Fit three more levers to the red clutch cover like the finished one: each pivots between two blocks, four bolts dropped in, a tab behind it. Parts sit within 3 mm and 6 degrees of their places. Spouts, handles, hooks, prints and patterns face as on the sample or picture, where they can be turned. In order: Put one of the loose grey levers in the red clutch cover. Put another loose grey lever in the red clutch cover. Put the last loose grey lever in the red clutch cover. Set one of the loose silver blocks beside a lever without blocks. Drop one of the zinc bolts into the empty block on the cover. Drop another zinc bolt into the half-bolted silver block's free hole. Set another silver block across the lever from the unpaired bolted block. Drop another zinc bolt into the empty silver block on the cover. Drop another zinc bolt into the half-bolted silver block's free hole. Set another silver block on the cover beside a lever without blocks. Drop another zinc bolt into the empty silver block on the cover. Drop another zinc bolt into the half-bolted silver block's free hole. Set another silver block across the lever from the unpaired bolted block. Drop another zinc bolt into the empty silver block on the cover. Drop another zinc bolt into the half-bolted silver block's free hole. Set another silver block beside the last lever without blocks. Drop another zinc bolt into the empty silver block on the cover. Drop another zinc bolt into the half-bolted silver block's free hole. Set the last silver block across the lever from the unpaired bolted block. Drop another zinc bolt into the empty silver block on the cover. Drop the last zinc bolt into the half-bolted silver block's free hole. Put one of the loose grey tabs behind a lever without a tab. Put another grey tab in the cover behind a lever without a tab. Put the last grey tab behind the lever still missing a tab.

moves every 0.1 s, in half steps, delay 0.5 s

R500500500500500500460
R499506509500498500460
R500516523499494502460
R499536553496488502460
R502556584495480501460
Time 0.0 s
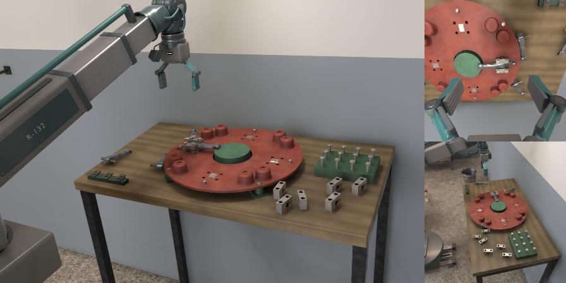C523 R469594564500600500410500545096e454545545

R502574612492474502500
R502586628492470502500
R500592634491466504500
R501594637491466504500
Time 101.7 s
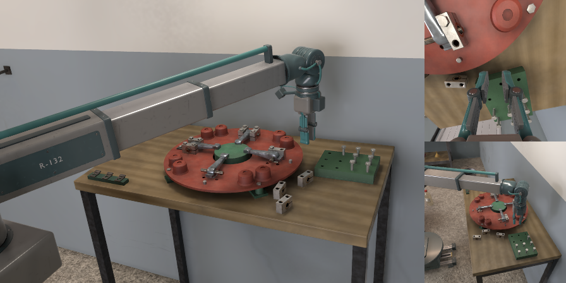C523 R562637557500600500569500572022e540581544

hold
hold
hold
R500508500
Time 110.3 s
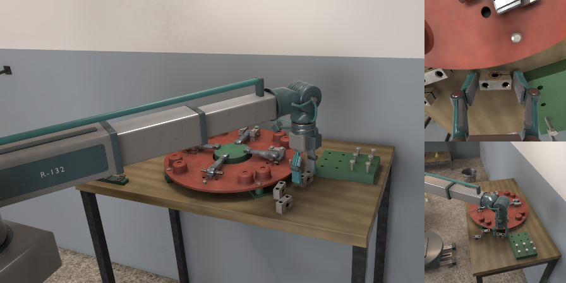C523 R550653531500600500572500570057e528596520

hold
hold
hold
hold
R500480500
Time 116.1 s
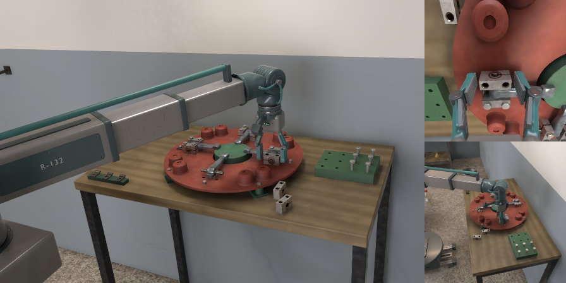C523 R530644547500600500410500544059e509588533

R662498453500594500500
R669500453500600500500
R669500453500600500500
R658502456500592500500
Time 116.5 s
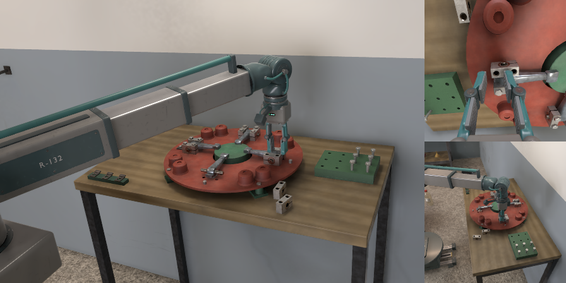C523 R536637545500600500416500554023e513582532

R640506459500578500500
R602516469500556500500
R562524481499534497500
R531522490
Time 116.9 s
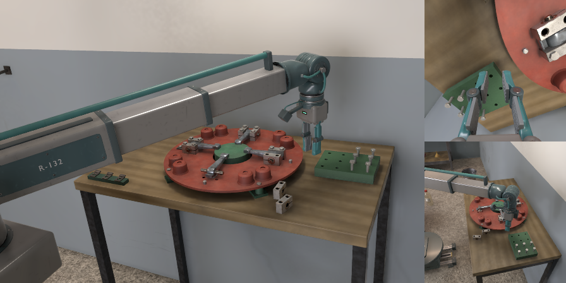C523 R561637538500600500451500587023e536581527

hold
R503504499500502500500
hold
hold
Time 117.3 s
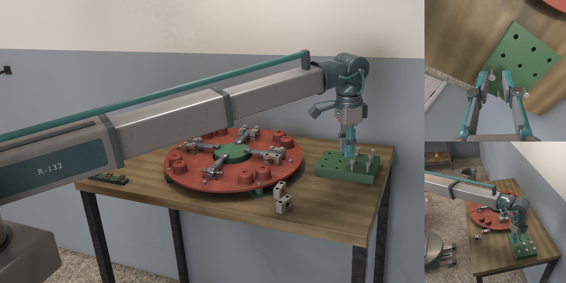C523 R581638532499600500489500599023e557582522

hold
R500508500
R500514500
R500522500
R500522500
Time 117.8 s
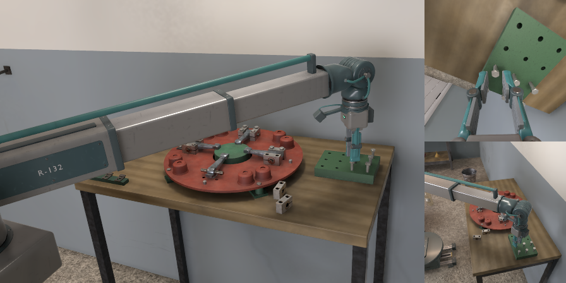C523 R584640532500600500494500600023e561584522

R500518500
hold
hold
hold
R500500500500500500477
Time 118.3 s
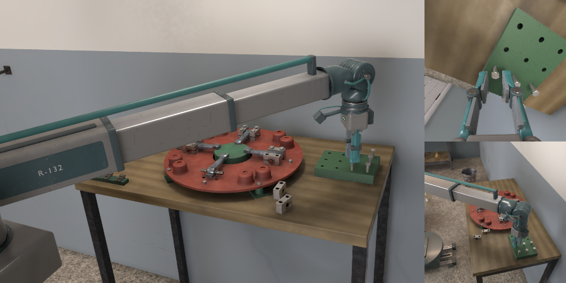C523 R584642532500600500494500600023e561586522

hold
hold
hold
hold
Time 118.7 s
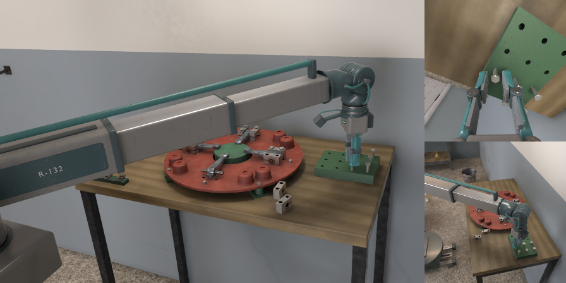C523 R584644532500600500494500600023e561588522

hold
hold
hold
R500482500
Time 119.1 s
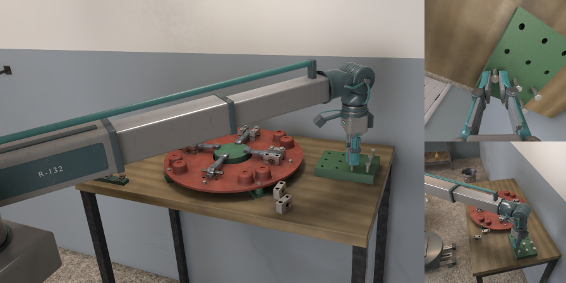C523 R584644532500600500494500600012e561588522

R499460502
R494428503
R483410506500504500500
R451412516500512500500
R418428526500520500500
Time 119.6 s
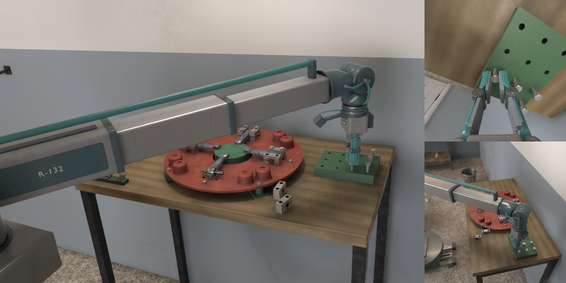C523 R584644532500600500494500600012e561588522

R381456537500530500500
R358478545500538500500
R344492548500542500500
R341498551500546500500
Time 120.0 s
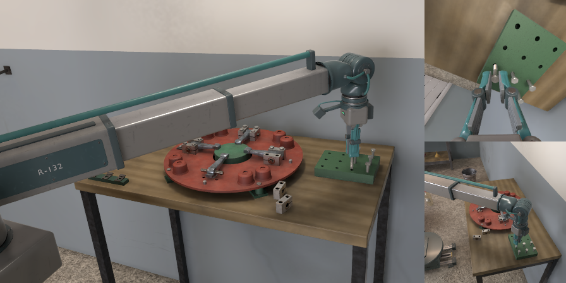C523 R583636532500600500494500600012e560580522

R339498550500546500500
R342500549500544500500
R356500544502538501500
R378502538501530503500
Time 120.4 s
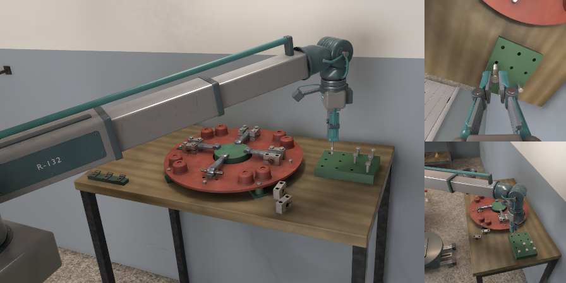C523 R568627537500600500508500600012e546572526

R418510526501520503500
R452516514499512502500
R480516507
hold
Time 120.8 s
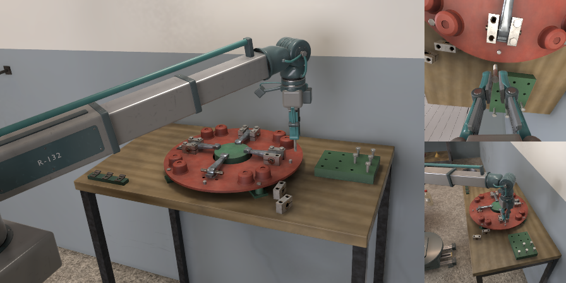C523 R544626544501600500531500595012e522572532

hold
hold
hold
R500506500
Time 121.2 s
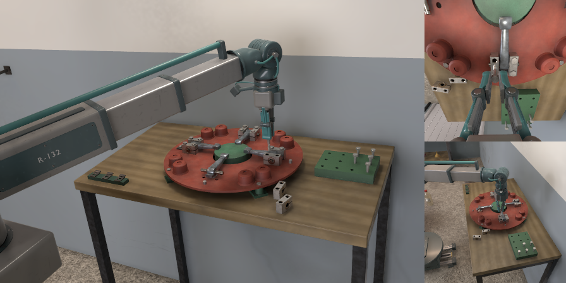C523 R528627549500600500544500590012e508573535

R500510500
R500518500
R500522500
R500530500
R500536500
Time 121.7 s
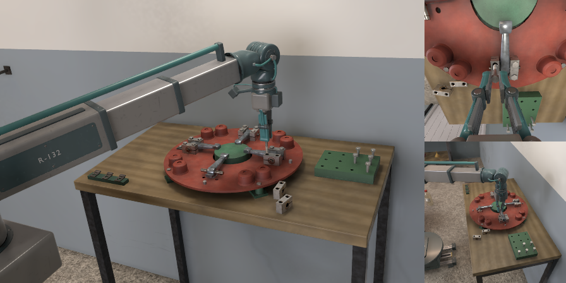C523 R527629550500600500545500590012e507575535

R500540500
R500542500
R500536500
R500528500
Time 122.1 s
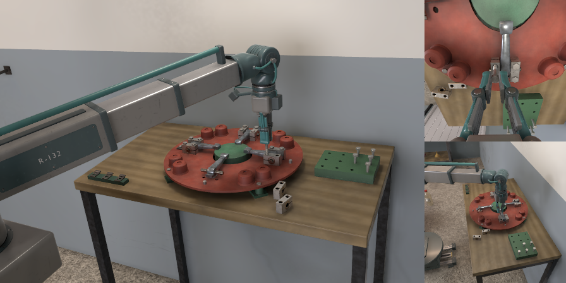C523 R527631550500600500545500590012e507576535

hold
hold
hold
hold
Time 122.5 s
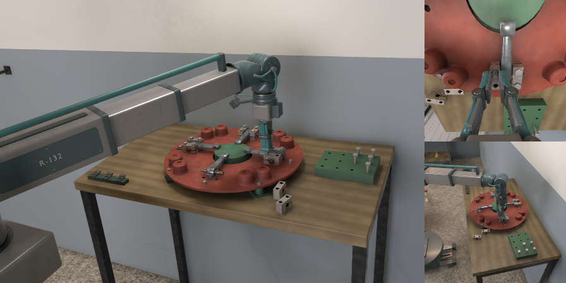C523 R527637550500600500545501590012e507581535

R500500500500500500510
hold
hold
hold
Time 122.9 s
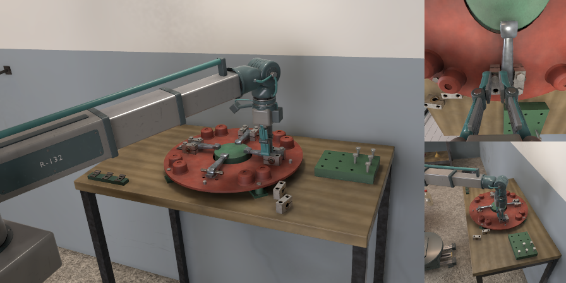C523 R527640550500600500545500590012e507584535

hold
hold
R503488499
R508478498500502500500
R538476494500508500500
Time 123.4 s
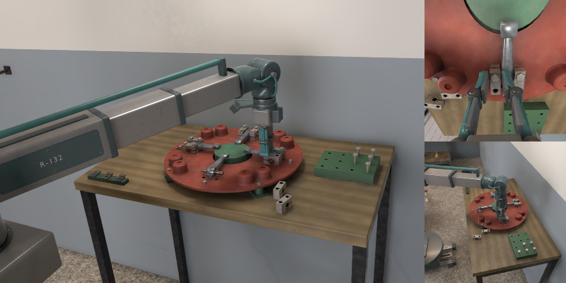C523 R527640550500600500545500590022e507584535

R573484490500516500500
R616492484500528500500
R646498481500536500500
R665500478500542500500
R674500476501544498500
R676500476501546498500
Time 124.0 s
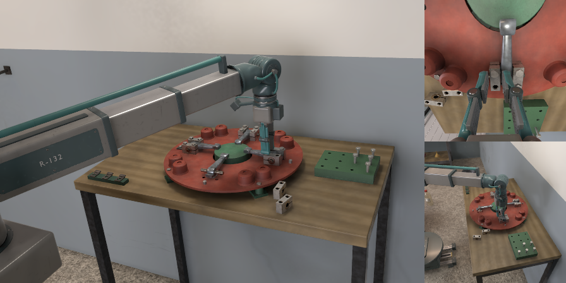C523 R528638549500600500545500589022e508582535

R675500477501544498500
R664502477500540500500
R646506481500534500500
R606516485500524500500
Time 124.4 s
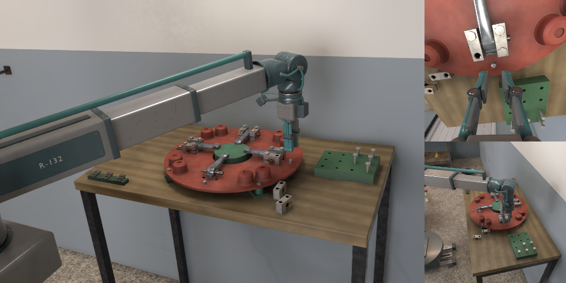C523 R548637547500600500559501581022e527581534

R565522492500516500500
R531520495
hold
R503506499
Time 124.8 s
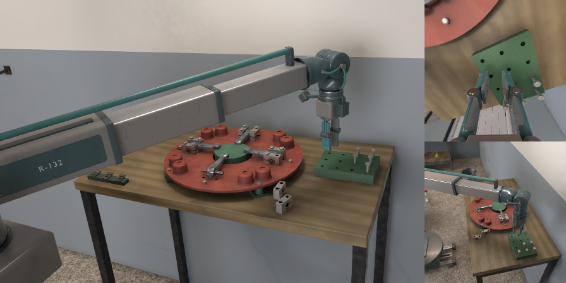C523 R574637543500600500576500564022e552581532

hold
hold
hold
R500506500
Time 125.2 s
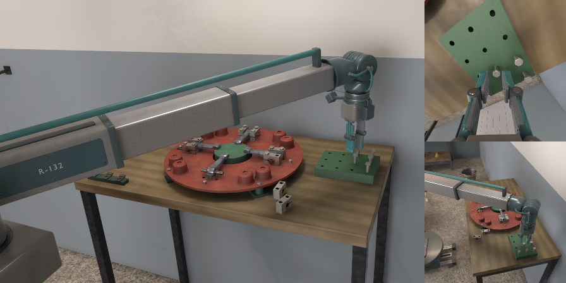C523 R588639541499600500583501556022e566584531

R500514500
R500520500
R500522500
R500518500
